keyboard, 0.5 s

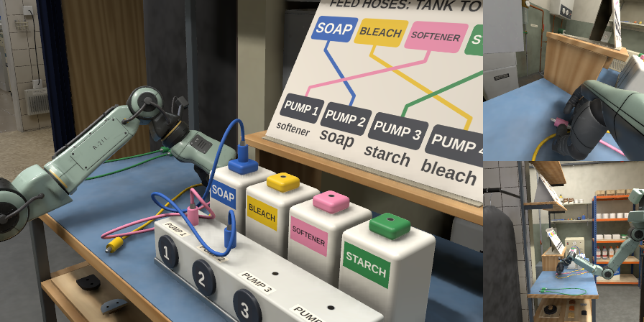R -30 429 1054, 24 92 31, 86 -5 -51, 14, tips 22 33 129, 23 79 130, 8 52 90, -14 49 80. Base. Camera 443, 0 32 95, 100 0 0

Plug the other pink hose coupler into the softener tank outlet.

> d8 f12 s5
